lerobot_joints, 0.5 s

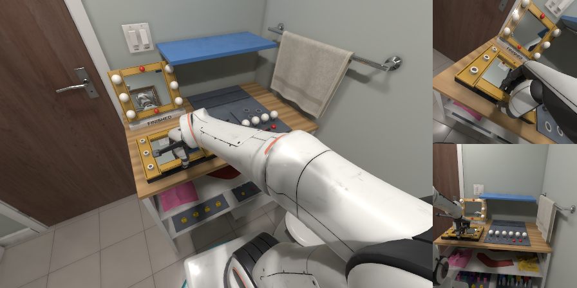R joints -11 -21 137 -9 30 -4, 486 105 49, 2 3 -100, 99 15 3, 28, tips 21 42 176, 34 91 178, 9 91 177, -14 60 80, -31 60 72. Torso joints 335. Base. Head -20 45. Camera 17 129 584, 67 -24 -71, -34 -94 0
{"j1.pos": -11.1, "j2.pos": -21.0, "j3.pos": 136.7, "j4.pos": -8.8, "j5.pos": 29.7, "j6.pos": -3.6, "grip.pos": 21, "thumb_x.pos": 21.2, "thumb_y.pos": 41.6, "thumb_z.pos": 176.0, "index_x.pos": 33.8, "index_y.pos": 91.3, "index_z.pos": 177.7, "middle_x.pos": 9.1, "middle_y.pos": 91.3, "middle_z.pos": 177.4, "ring_x.pos": -14.0, "ring_y.pos": 60.0, "ring_z.pos": 79.5, "little_x.pos": -31.0, "little_y.pos": 60.0, "little_z.pos": 72.4, "t1.pos": 334.8, "forward.pos": 0.0, "left.pos": 0.0, "turn_left.pos": 0.0, "pan.pos": -19.6, "tilt.pos": 44.9}

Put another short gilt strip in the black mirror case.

{"j1.pos": -11.1, "j2.pos": -21.0, "j3.pos": 136.7, "j4.pos": -8.8, "j5.pos": 29.7, "j6.pos": -3.6, "grip.pos": 25, "thumb_x.pos": 20.9, "thumb_y.pos": 39.9, "thumb_z.pos": 176.3, "index_x.pos": 33.4, "index_y.pos": 94.1, "index_z.pos": 177.8, "middle_x.pos": 9.3, "middle_y.pos": 94.2, "middle_z.pos": 177.8, "ring_x.pos": -14.2, "ring_y.pos": 60.3, "ring_z.pos": 79.1, "little_x.pos": -30.5, "little_y.pos": 59.9, "little_z.pos": 72.4, "t1.pos": 334.8, "forward.pos": 0.1, "left.pos": 0.0, "turn_left.pos": 0.0, "pan.pos": -19.5, "tilt.pos": 44.9}
